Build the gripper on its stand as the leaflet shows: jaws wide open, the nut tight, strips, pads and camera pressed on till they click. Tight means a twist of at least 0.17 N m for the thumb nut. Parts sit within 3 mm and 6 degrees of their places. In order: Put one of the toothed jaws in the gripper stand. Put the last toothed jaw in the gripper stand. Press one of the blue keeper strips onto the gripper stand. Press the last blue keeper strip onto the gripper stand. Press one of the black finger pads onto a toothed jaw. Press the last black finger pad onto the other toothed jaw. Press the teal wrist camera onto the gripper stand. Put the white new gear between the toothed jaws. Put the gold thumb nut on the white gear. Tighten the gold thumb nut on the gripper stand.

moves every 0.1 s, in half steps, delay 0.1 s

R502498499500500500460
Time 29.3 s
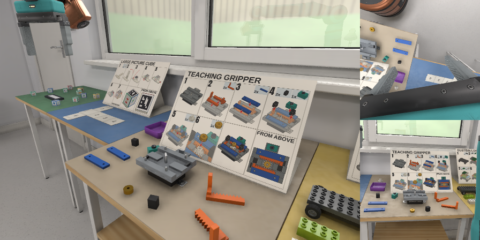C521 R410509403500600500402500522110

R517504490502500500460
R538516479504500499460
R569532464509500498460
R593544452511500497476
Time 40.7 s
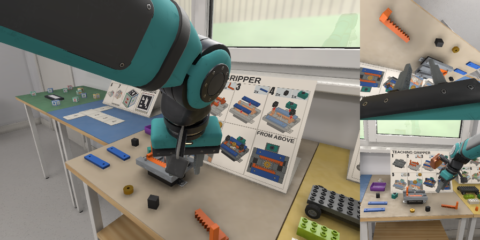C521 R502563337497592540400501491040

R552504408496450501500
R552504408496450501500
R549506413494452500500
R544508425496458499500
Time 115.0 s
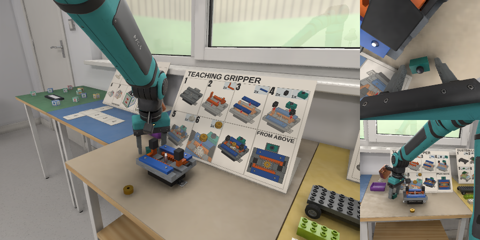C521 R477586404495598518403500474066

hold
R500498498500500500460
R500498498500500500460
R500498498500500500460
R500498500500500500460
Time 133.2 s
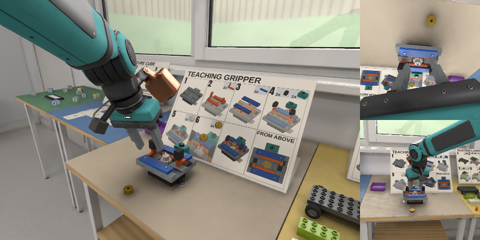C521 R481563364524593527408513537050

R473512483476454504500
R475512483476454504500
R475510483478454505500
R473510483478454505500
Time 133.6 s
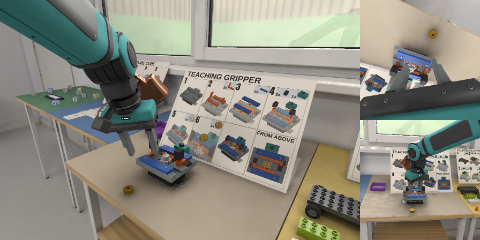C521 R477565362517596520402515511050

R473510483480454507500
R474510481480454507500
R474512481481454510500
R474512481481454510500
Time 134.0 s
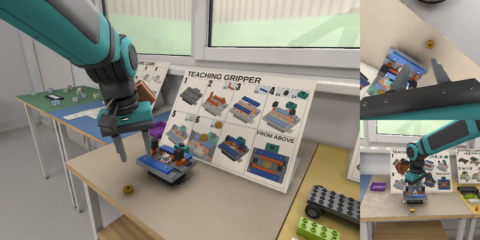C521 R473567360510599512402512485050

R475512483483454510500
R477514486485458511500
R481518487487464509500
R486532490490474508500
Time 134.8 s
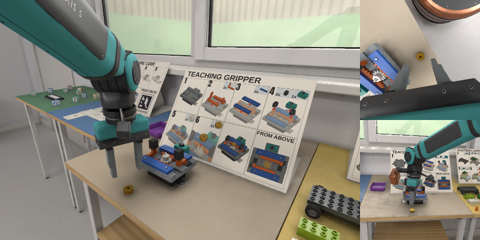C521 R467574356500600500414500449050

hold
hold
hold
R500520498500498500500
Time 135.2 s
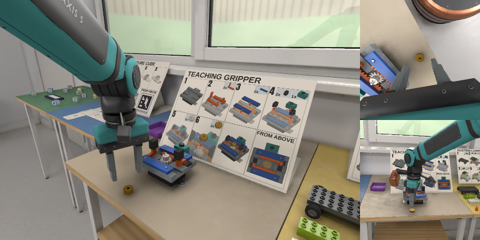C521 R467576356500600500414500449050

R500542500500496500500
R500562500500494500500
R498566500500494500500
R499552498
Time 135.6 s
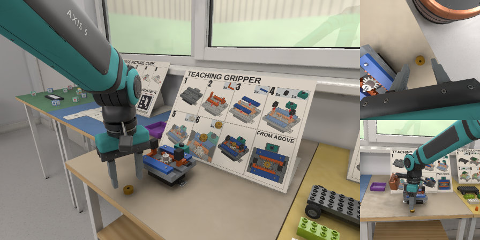C521 R467582356500600500415500447050

R499534498
R500516498
hold
hold
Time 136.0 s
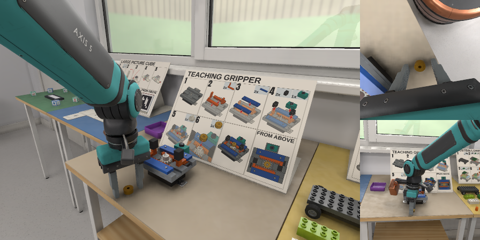C521 R467588356500600500416500446050

hold
R500498498500500500460
R500498498500500500460
R499498498500500500460
R499498498500500500475
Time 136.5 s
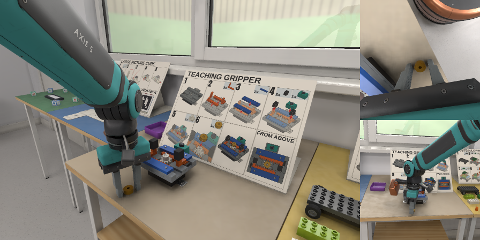C521 R467588356500600500416500446025

hold
hold
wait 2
R500470500
R504442501500498500500
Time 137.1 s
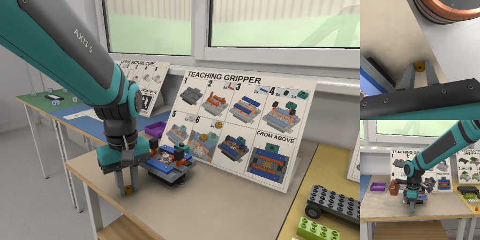C521 R467588356500600500416500446023

R513416507500494500500
R525406517500488500500
R545414532500482500500
R564426547500476500500
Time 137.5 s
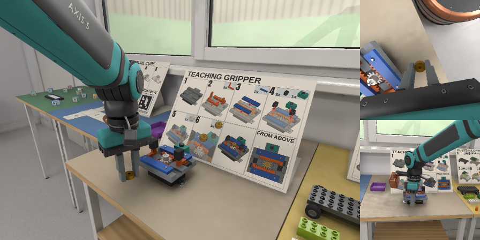C521 R469576357500600500418500443023

R584438561500472500500
R594448568500468500500
R589460564500470498500
R575476552500476498500
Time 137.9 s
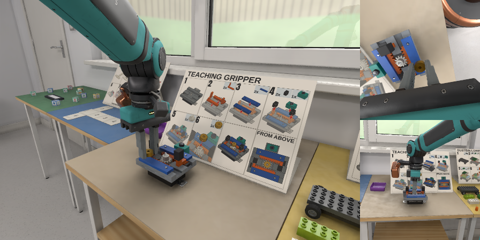C521 R482567367499600500428499431023

R551498536500484498500
R530518520500490498500
R514522510
hold
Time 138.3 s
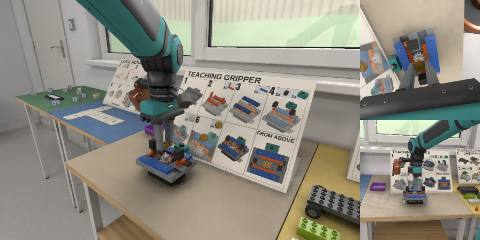C521 R490567372500600500434500425023

hold
hold
R499498498
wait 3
R499502498
R499506498
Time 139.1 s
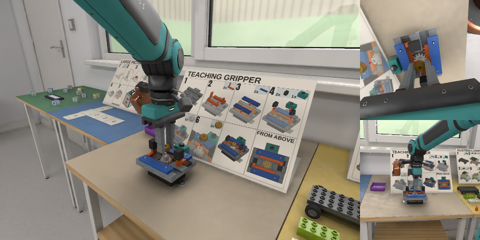C521 R490568373500600500435500424023

R499510498
R499512498
R500512498
R500510498
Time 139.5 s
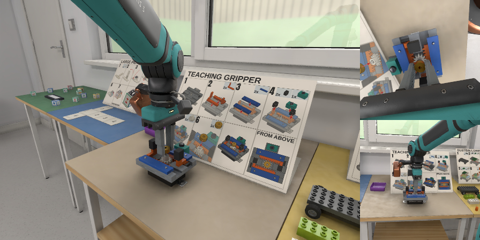C521 R490570373500600500435500424023

R500506498
hold
hold
R500500498500544500500
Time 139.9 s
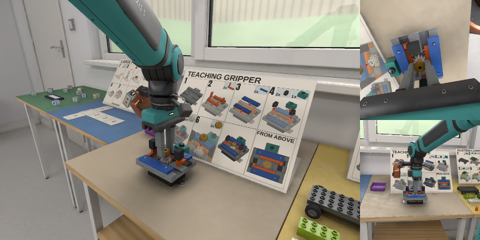C521 R490571373500600500435500424023

R500500498500590500500
R500500498500630500500
R500500498500646500500
R500500498500650500500
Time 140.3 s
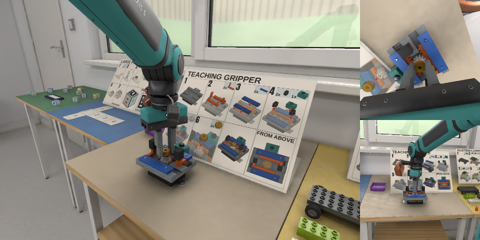C521 R490571373500600500408500460023

R500500498500652500500
R500502498500652500500
R500502498500652500500
R500502498500650500500
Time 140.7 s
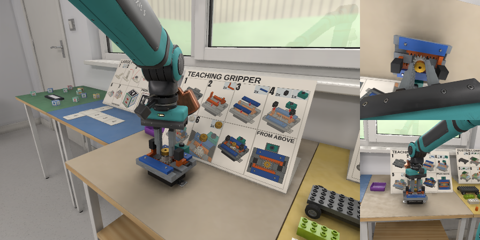C521 R490571373500600500408500539023

R500502498500650500500
R500502498498650500500
R500502498498652500500
R500502498498652500500
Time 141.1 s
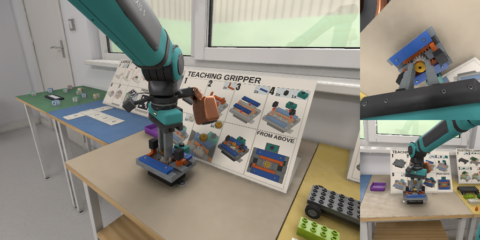C521 R490571373500600500465500594023

R500502498500652500500
R500502498500652500500
R500502498500652500500
R500502498500650502500
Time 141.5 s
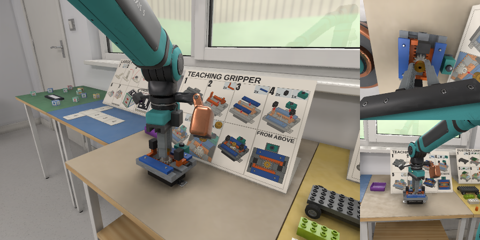C521 R490571373500600500544500590023

R500502498500650502500
R500502498500650502500
R500502498500644502500
R500502498500606502500
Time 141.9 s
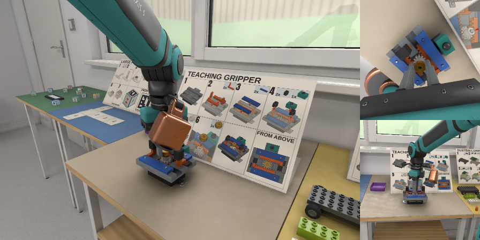C521 R490571373500600500595500530023

R500502498500562502500
hold
hold
hold
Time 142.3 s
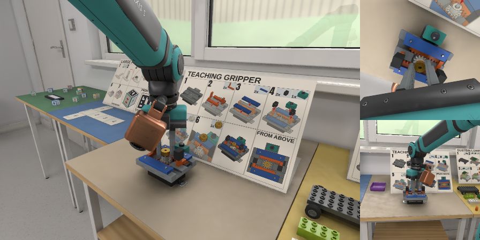C521 R490571373500600500600500494023

R500502498500502500500
hold
hold
hold
R500502498500500500514
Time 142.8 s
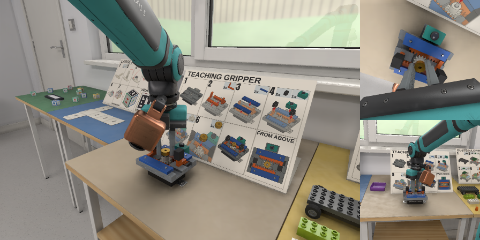C521 R490571373500600500600500493023

R500502498500500500511
hold
hold
R499496498500492500500
R499496498500454500500
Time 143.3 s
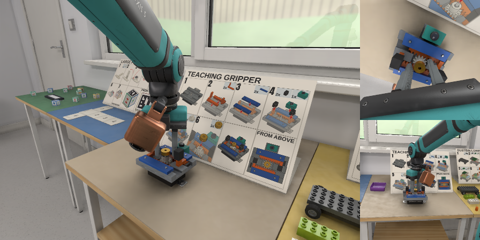C521 R490572373500600500600500493034

R499496498500410500500
R500498500500372500500
R500498500500356500500
R500498500500350500500
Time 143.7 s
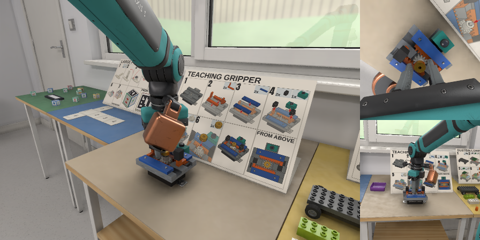C521 R490572373500600500593500538034

R499498498500348500500
R499496498502348500500
R499496498502348500500
R500496498502348500500
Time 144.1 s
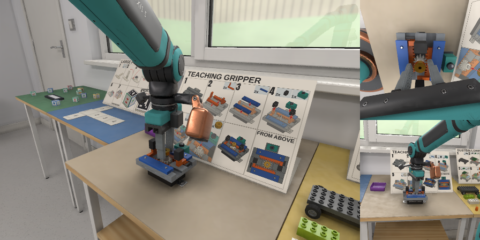C521 R490572373499600499536501593034

R500498498502348499500
R500498498502348499500
R499498498502348499500
R499496498502348500500
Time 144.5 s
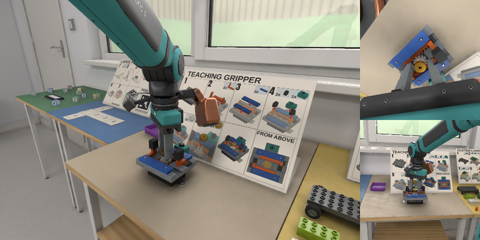C521 R490572373500600500456500590034

R498496500500348500500
R500496500500348500500
R500498500500348500500
R500498498502348500500
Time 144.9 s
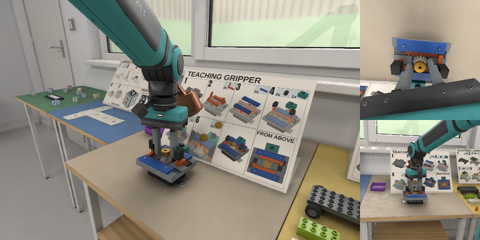C521 R490571373500600499404500528034

R500498498502348500500
R500498498501348502500
R499496498500348500500
R499498498500348500500
